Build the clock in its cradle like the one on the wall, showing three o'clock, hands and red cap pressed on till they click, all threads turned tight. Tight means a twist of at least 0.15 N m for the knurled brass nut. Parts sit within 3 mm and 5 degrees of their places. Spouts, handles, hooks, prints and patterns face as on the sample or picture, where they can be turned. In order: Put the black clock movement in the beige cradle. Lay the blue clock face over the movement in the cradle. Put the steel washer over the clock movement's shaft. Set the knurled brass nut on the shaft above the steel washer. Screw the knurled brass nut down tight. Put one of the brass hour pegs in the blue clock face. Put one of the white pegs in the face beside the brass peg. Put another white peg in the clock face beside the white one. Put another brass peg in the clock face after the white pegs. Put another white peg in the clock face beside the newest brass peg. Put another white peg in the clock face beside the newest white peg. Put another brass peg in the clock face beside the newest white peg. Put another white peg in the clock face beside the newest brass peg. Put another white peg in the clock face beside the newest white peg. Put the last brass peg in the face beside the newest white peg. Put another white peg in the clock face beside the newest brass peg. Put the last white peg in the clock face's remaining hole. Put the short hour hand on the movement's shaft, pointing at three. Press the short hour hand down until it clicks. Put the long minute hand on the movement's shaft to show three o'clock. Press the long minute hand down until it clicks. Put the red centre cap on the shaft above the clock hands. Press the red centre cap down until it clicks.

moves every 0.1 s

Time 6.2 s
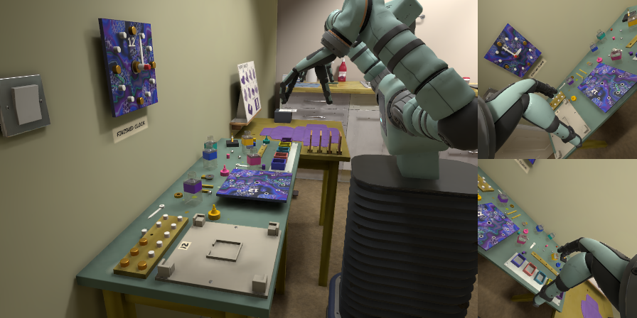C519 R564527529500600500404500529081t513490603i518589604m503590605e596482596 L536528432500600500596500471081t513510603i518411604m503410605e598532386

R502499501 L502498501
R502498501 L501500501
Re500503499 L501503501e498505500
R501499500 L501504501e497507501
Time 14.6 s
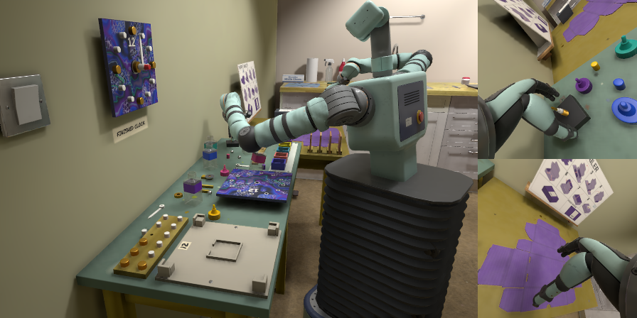C519 R615570664500600500430500571081t513490603i518589604m503590605e702518624 L490600603500600500508500400067t512500604i518421606m504421605e508576512

L500512497
L501507498501500500500
hold
hold
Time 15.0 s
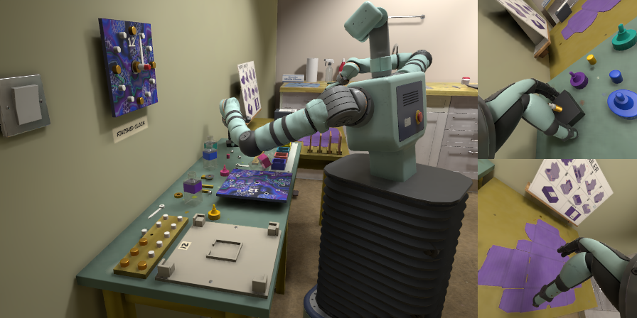C519 R615570663500600500430500571081t513490603i518589604m503590605e702518624 L489604603500600500508500400067t512500604i518421606m504421605e509578511

hold
hold
L500499499
hold
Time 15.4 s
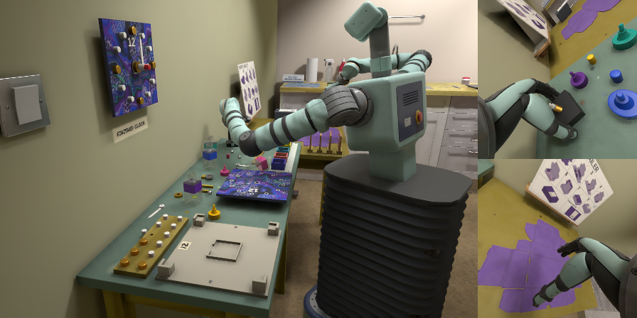C519 R615570664500600500430500571081t513490603i518589604m503590605e702518624 L489604603500600500508500400067t512500604i518421606m504421605e509578511

L501498498
hold
L500498498
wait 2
Lt500497500i500502500m500503500
Lt500494500i500508500m500508500
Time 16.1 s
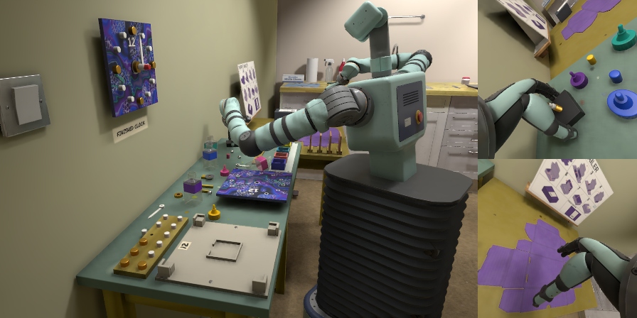C519 R615570663500600500430500571081t513490603i518589604m503590605e702518624 L489604602500600500508500400067t512500604i518421606m504421605e509578511

Li500511500m500510500
Lt500494500i500504500m500505500
Lt500495500i500504500m500504500
Li500501500m500501500
Lt501489500i500507500m500504500
L501498499t501482499i500512499m500506499
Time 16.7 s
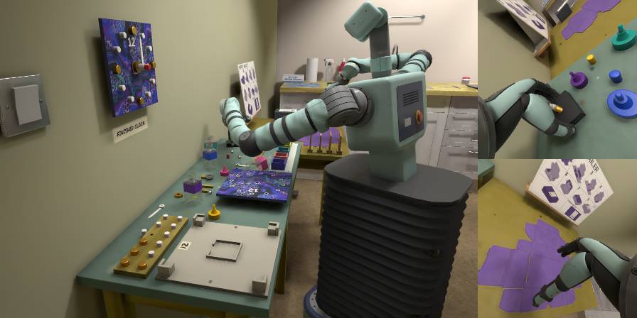C519 R615570663500600500430500571081t513490603i518589604m503590605e702518624 L489604602500600500508500400053t513494604i518429606m504429605e509578511

L501492499t501480499i500513499m500507499
L501484497500499500500t501480498i499514499m500508499
L505472492500497500500
L509462486500494500500i499513498
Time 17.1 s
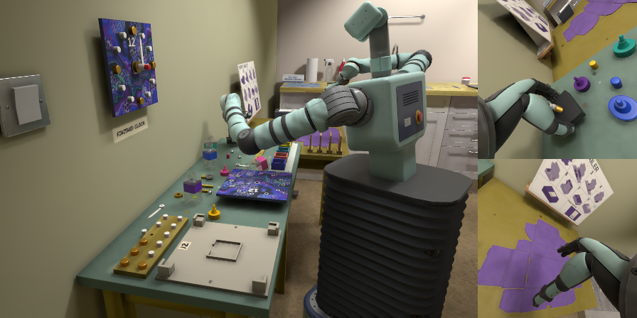C519 R615570664500600500430500571081t513490603i518589604m503590605e702518624 L490597601500600500511500401051t513493605i517430606m504429605e507576510

L512457482500493500500
L513456481500493499500
L513457482500493499500
L512461484500493500500
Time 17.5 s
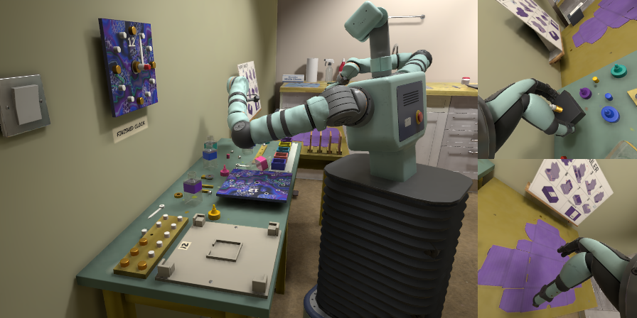C519 R615570663500600500430500571081t513490603i518589604m503590605e702518624 L496579594500600501521501402051t513493605i517430605m503430605e502568505

L509471487499494500500
L506480491
L503489495500499499500
hold
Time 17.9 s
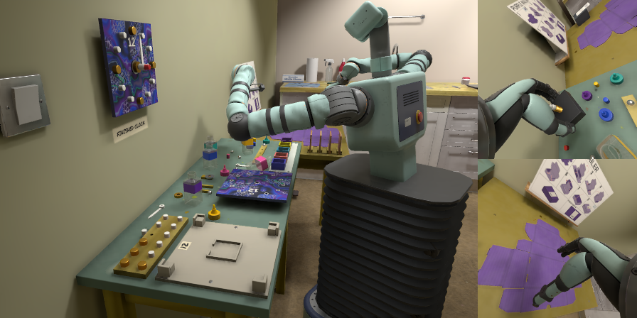C519 R615570663500600500430500571081t513490603i518589604m503590605e702518624 L498570590500600500527500404051t513493605i517430605m503430605e500562503

hold
hold
B500501502
B498504509
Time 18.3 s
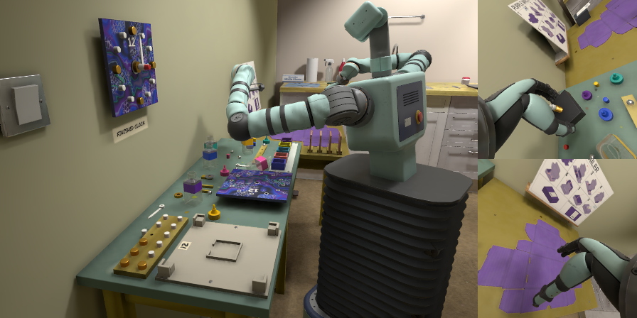C519 R614570663500600500429500571081t513490603i518589604m503590605e702518624 L498570589500600500528500404051t513493605i517430605m503430605e500562503

B496508520
Lt500480498i500513499 B494512531
B491516541
B489520550
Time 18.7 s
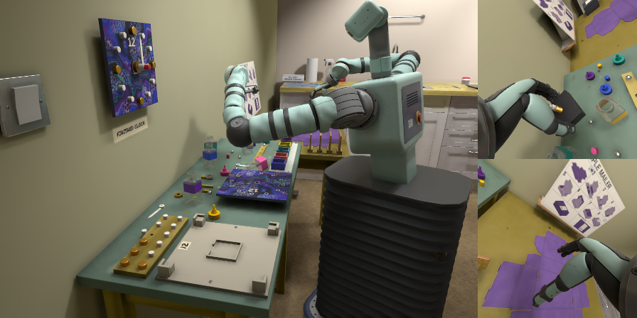C519 R596570654500600500422500563081t513490603i518589604m503590605e690518625 L489570569500600500537500407051t512493605i518430605m503430605e500562486

B488523557
B486526564
B484528570
B483529574
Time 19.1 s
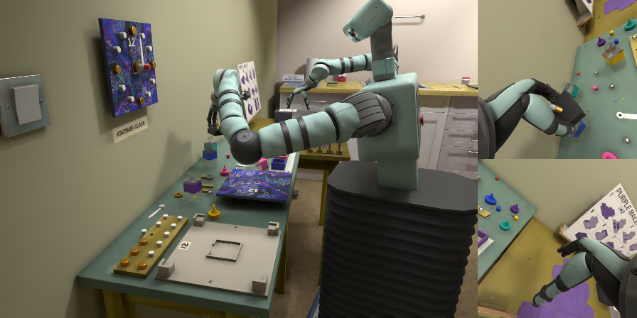C519 R565570632500600500411500546081t513490603i518589604m503590605e664518622 L477570526500600500555500417051t512493605i518430605m503430605e504562449

B483530577
B483531578
B483531578
B483530577
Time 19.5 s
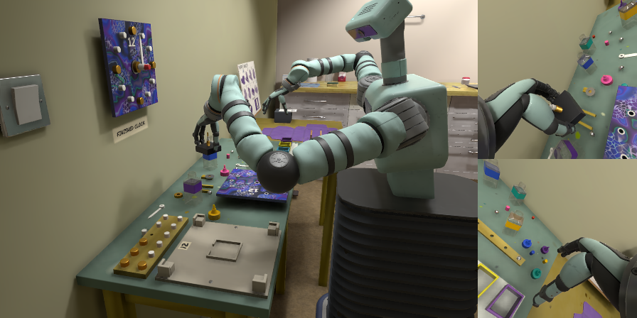C519 R535570598501600500403500523081t513490603i518589604m503590605e634518612 L474570474500600500574500432051t512493605i518430605m503430605e519562406

B483528573
L502498500 B485527568
B486525562
B488522555
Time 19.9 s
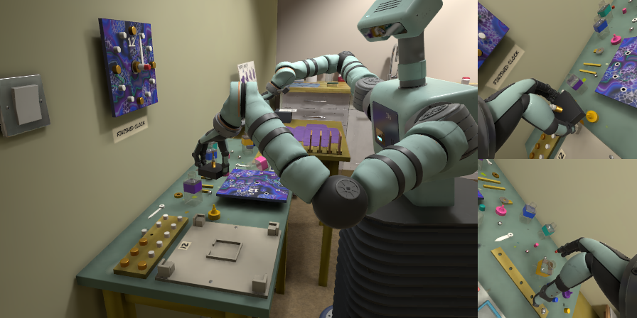C519 R517570564500600500400500503081t513490603i518589604m503590605e609518598 L483570431500600501586500449051t512493605i518430605m503430605e541562372

B490518547
B492515538
B494511527
B497507517
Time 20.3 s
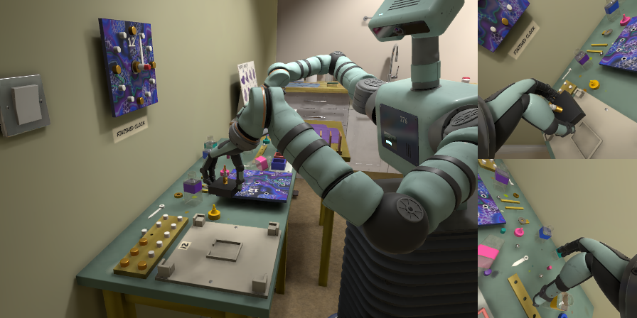C519 R510570545500600500400500493081t513490603i518589604m503590605e597518587 L490570409500600501591500458051t512493605i518430605m503430605e556562355

hold
hold
hold
hold
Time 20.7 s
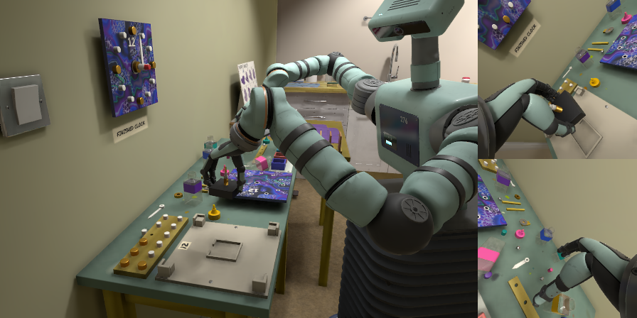C519 R509570545500600500400500492081t513490603i518589604m503590605e596518586 L490570409500600500591500459051t512493605i518430605m503430605e558562353

hold
hold
hold
hold
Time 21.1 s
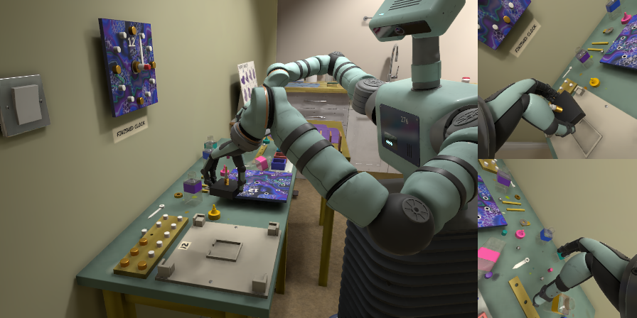C519 R510570545500600500400500492081t513490603i518589604m503590605e596518586 L490570408500600500591500459051t512493605i518430605m503430605e558562353

hold
L501506497500498500500
L501515493500496500500
L500528488500494500500
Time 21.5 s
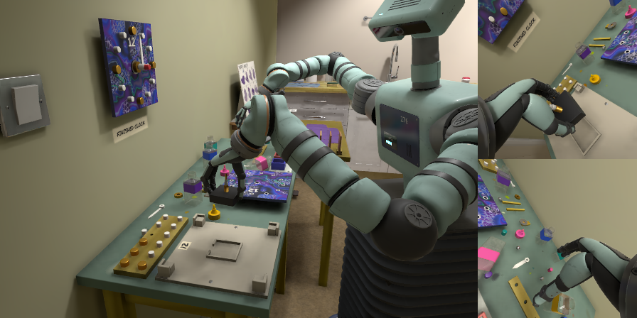C519 R510570545500600500400500492081t513490603i518589604m503590605e596518586 L490575407500600500593500462051t512493605i518430605m503430605e559564353

L499539484500492500500
L499544482500491501500
L499543483500491501500
L500533488499493500500
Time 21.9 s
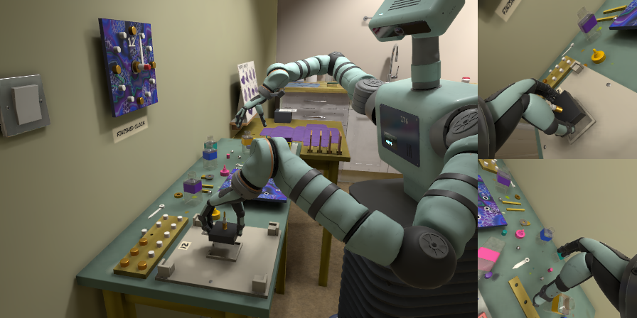C519 R510570545500600500400500492081t513490603i518589604m503590605e596518586 L489595399500600500597500475051t512493605i518430605m503430605e566574350

L501521495
L501509498e503509504
hold
L501498500
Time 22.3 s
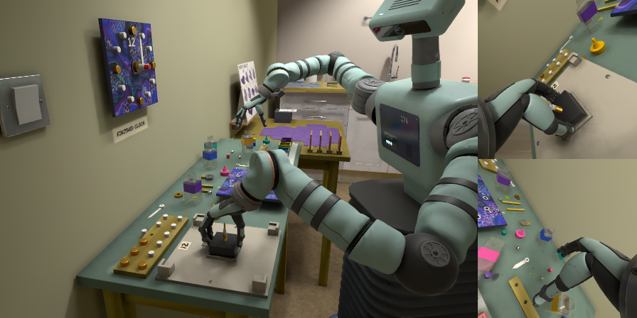C519 R510570545500600500400500492081t513490603i518589604m503590605e596518586 L489599399500600500597500476051t512493605i518430605m503430605e568578351

hold
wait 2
L501500499
L500501499
L500502500
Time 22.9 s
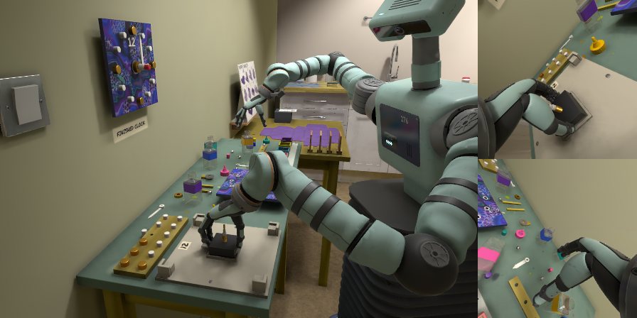C519 R510570545500600500400500492081t513490603i518589604m503590605e596518586 L489600398500600499597500476051t512493605i518430605m503430605e568578351

L501503500
L501504500
L501503500
L502501500
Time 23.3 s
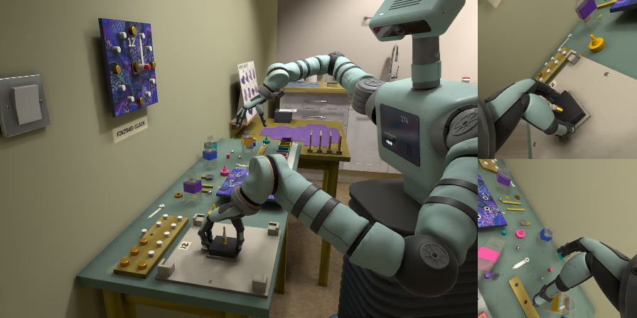C519 R510570545500600500400500492081t513490603i518589604m503590605e596518586 L489601399500600499597500476051t512493605i518430605m503429605e569579352

hold
L501501499
hold
L501498500500500500500
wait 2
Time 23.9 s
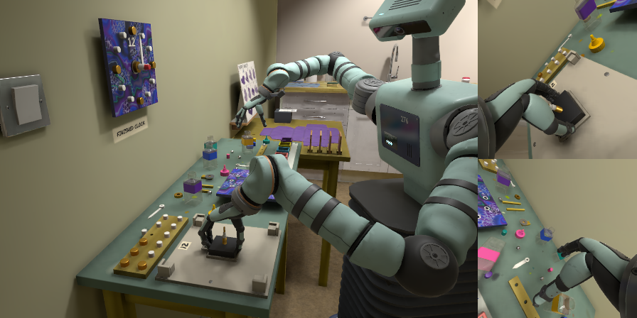C519 R509570545500600500400500492081t513490603i518589604m503590605e596518586 L489601399499600499597500476051t512493605i518430605m503430605e569579352

L501499499
Rt500501501i500499501m500498500 Lt501483498i500511499m500506499
R502499498499502501500t500507501i500493501m500493500 Lt500493500i500505500m500503500
R502501496498505501500t500511501i500488501m500488500 L501501499t500501500i500499500m500499500
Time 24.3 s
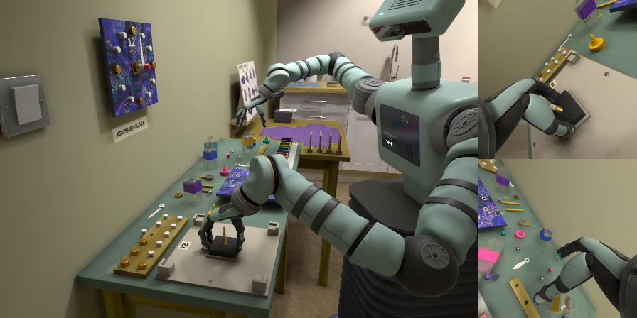C519 R510571544500600499400500494079t513493604i518584606m503586605e596518586 L489601399499600499597500476052t512494605i518430605m503429605e569579351

R503503493497509501500t500508501m500489500 Lt500501500
R504505490497513502500t500506500m500495500 Lt500501500i500498500m500498500
R506507486495517503500t500503500i500500499m500497500 L501499500501500500500t500502500i500498500m500498500
R507509483493521504500t500510501i500497501m500496500 Lt500504500i500496500m500496500
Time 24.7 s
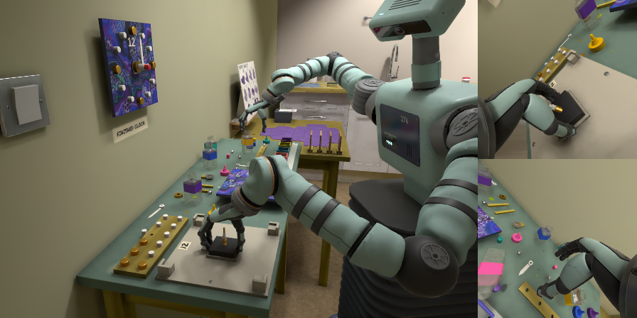C519 R511574539495600493402496517063t513501605i518577605m503577605e594518586 L489602399500600500597500476056t512496605i518427605m503427605e569579352

R507510482493524504500t500501500i500500499m500499500 Li500497500
R508511481492525504500i500500499 Lt500503500
R508512481492525505500i500501499 L502492500500499500500t500501500i500499500
R508512481492526505500i500501500 L504484502500498500500t500499500i500498500m500499500
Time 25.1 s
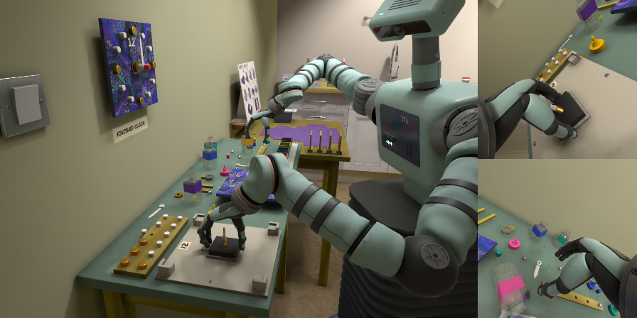C519 R514580531484598485415494553061t513502605i518576605m503576605e586520585 L489600399500600500597500477062t512499605i518425605m503424605e569579351

R508511480492526504500 L513484514500493500500
R508512480492525504500e461507485 L524488530500487500500t501499500i500499500
R508516482492523504500e461502480 L528492536500484500500
R507520483493521503500e460486473 L529495537500483500500
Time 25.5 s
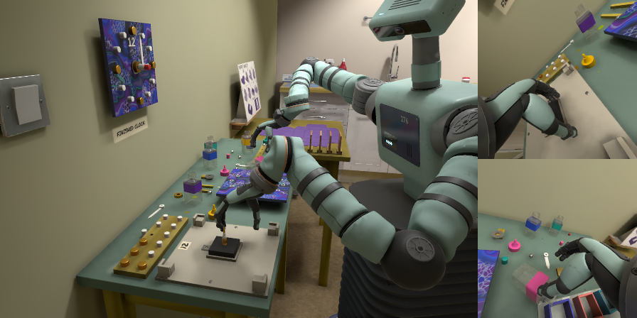C519 R517586522472594481440498580062t513502605i518577605m503577605e570522579 L499596412499600500600501497062t512498605i518423606m503424605e566578354

R505522487495517502500e462480467 L530495538500482499500
R504525493498510502500e469481468 L532496539501481499500
R503524497499505501500e476484472 L533494542501481500500e473486530
R502517500e484489479 L533493545500481500500e463456526
